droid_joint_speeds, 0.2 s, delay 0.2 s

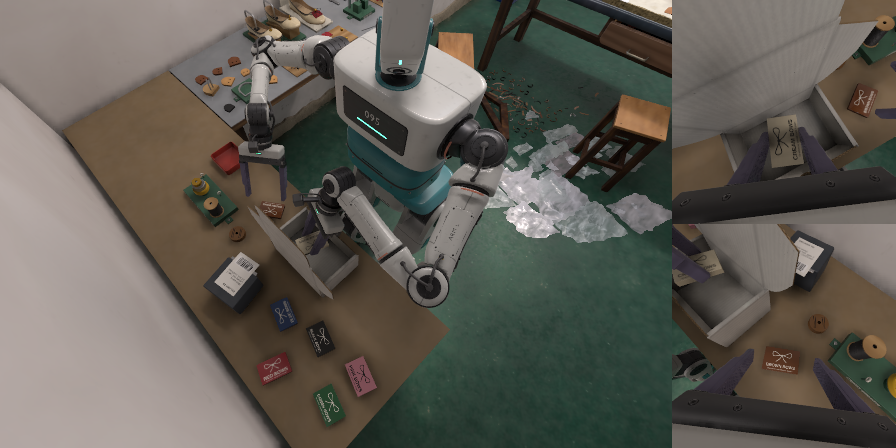R joints 10 71 -24 137 -120 69 17, 383 -234 86, 37 28 -88, 59 -81 -1, 109. L joints 66 22 -77 124 -130 99 73, 397 11 117, 37 -13 -92, -34 -94 0, 54. Torso joints 373. Base. Camera 587 391 990, -28 -37 -88, -73 68 -5

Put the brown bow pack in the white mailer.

[-0.01, -0.01, -0.01, -0.01, -0.02, -0.01, -0.01, 0.15, 0.00, 0.00, 0.00, 0.00, 0.00, 0.00, 0.00, 0.60, 0.000, 0.000, 0.000, 0.00]
